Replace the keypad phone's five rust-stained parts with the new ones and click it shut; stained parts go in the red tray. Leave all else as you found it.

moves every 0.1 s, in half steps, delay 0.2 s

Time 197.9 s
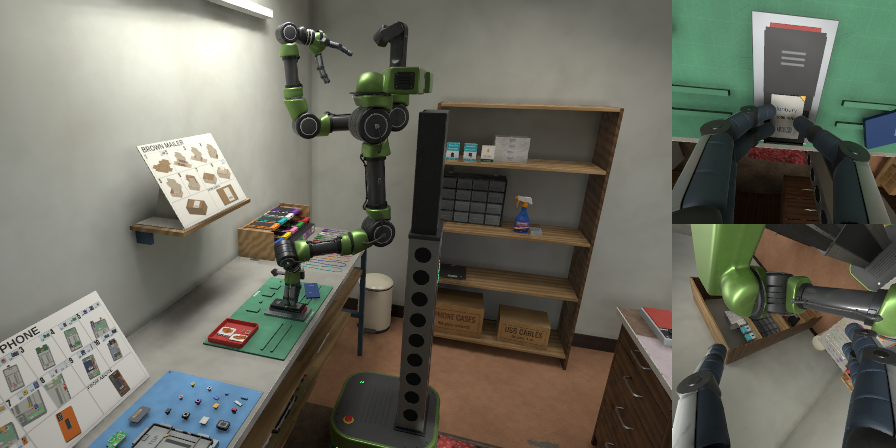C519 R498486705566571524438570466126t500425646i512574647m488574647e470543687 L460699607499600500529501596019t500519645i512483646m488483646e539629612

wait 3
L501500496i500518493m500518493
Lt500482493i500513495m500513495
Lt500493498i500504498m500504498
Lt500501500i500498500m500498500
L501498496t500502500i500497500m500497500
L502496498t500502501i500496501m500496501
L504492497500502502500t500505500i500494500m500494500
L504488501500510510500t500512500i500488500m500488500
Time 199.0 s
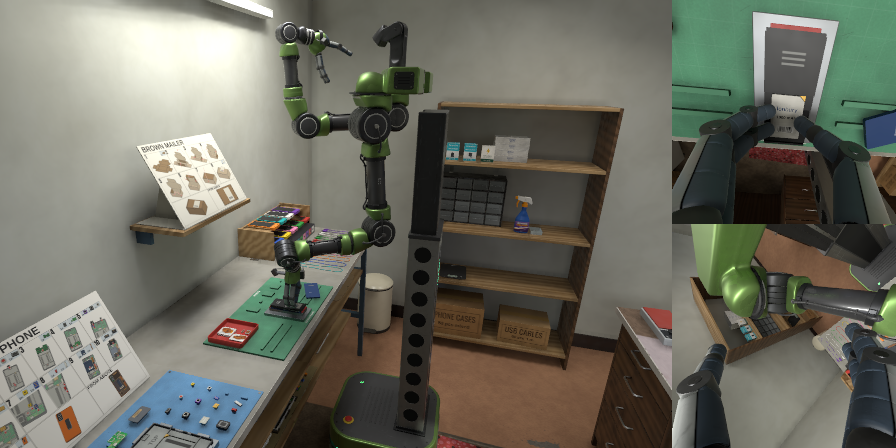C519 R498486705566571524438570466126t500425646i512574647m488574647e470543687 L460698607499600499529501596021t500520645i512482646m488482646e539629612

L507484505499522518500t500520500i500481500m500481500
L510486513496544525500t500520500i500480500m500480500
L515490520493564530500
L517496528490582528500
L517500532488594524500
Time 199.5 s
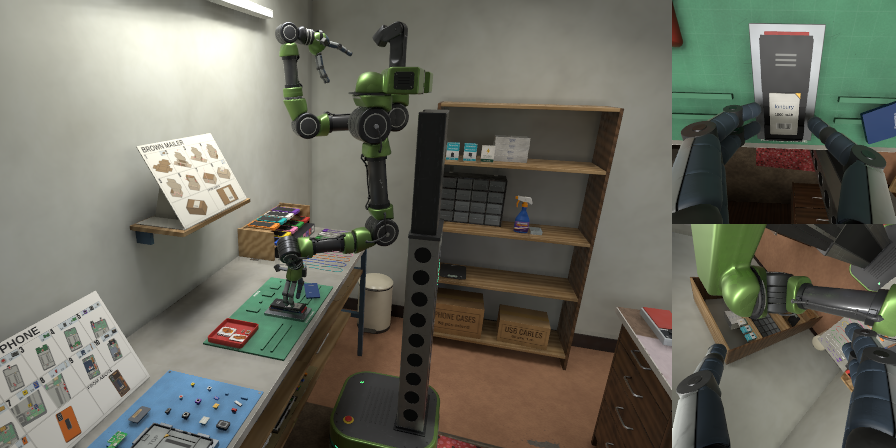C519 R498486705566571524438570466126t500425646i512574647m488574647e470543687 L460696608491600499539504592058t500539646i512464647m488464647e543628613

L515502534485600521500
L515502534482602517500
L515502534480604515500
L517502534478602514500
L518502536478602512500
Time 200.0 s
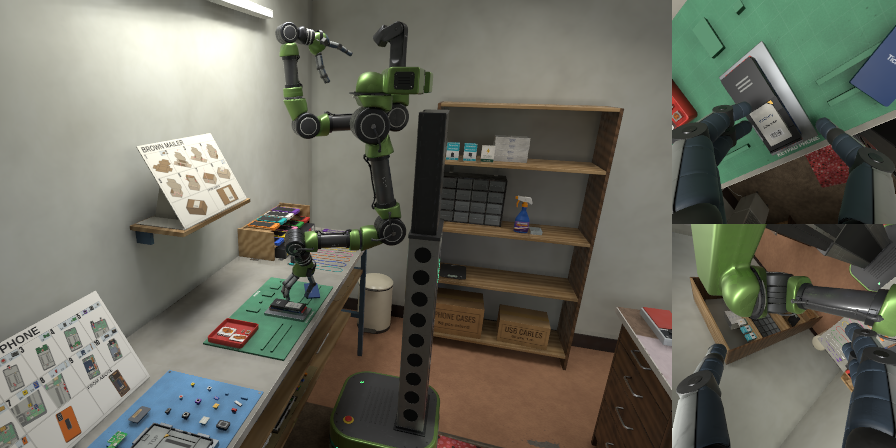C519 R498486705566571524438570466126t500425646i512574647m488574647e470543687 L462695614475597501580520557071t500545645i512457647m488457647e550627611

L516502536477602510500
L514502534475602506500
L514502534474602504500
L514502534474602502500
L516502536474602500500
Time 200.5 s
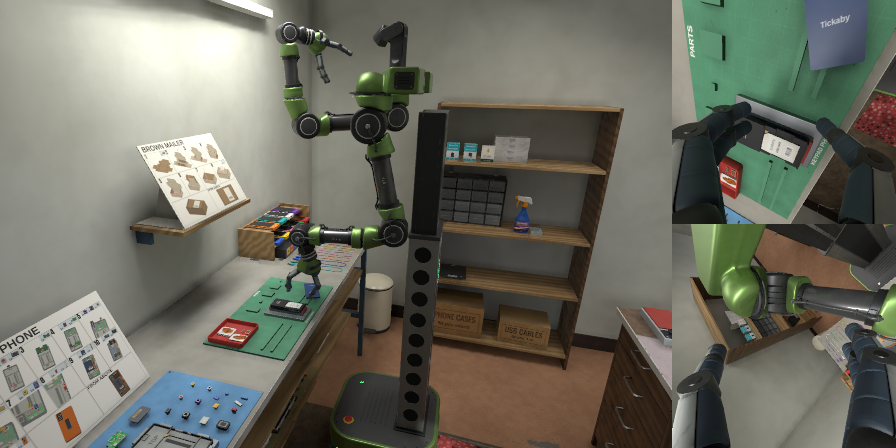C519 R498486705566571524438570466126t500425646i512574647m488574647e470543687 L465695623469595507593532479071t500545645i512457647m488456647e552626604

L516502536473602498500
L514500536475602494500
L512500535474602492500
L512500535476602490500
L512502537475604486500
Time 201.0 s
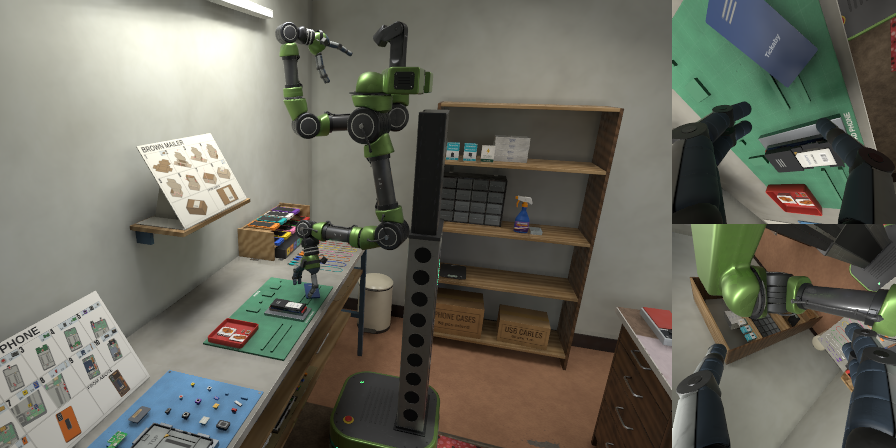C519 R498486705566571524438570466126t500425646i512574647m488574647e470543687 L468695631476597509554522419071t500545645i512456647m488456646e549626597

L514502536477604481500
L514502536479604483500
L514502536481604485500
L514502536486606488500
L514502536491606491500
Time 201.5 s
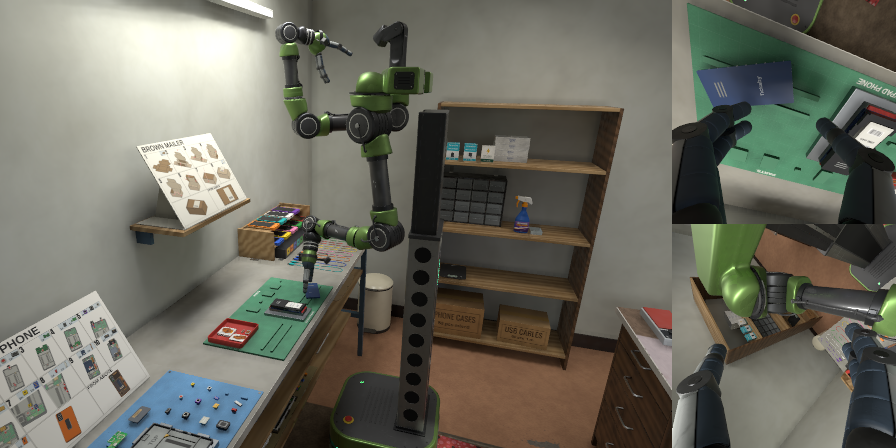C519 R498486705566571524438570466126t500425646i512574647m488574647e470543687 L470695639491600505487504401071t500545645i512456647m488456646e544627595

L515500534495606495500
L515502534498604498500
L515506532498602500500
L513512530500594500500
L512522524500578500500
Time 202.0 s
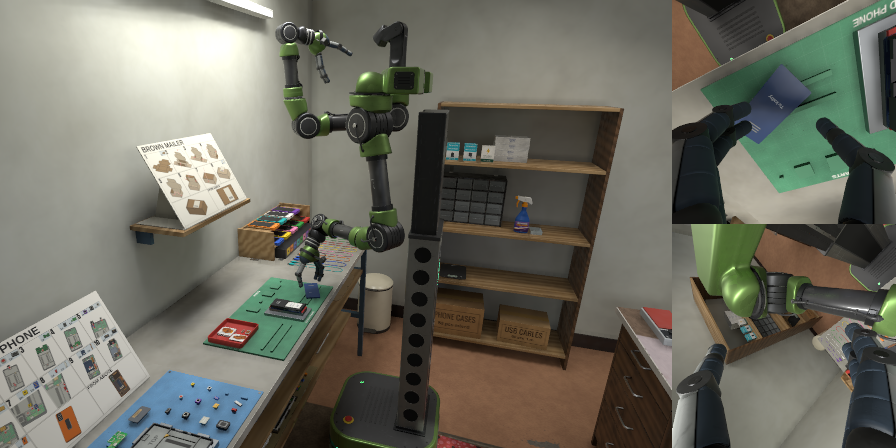C519 R498486705566571524438570466126t500425646i512574647m488574647e470543687 L473695646500600501424500435071t500545645i512456647m488456646e544626590

L509532521502560502500
L508536511502538502500
L505536505502520502500
L504526499
L502518498
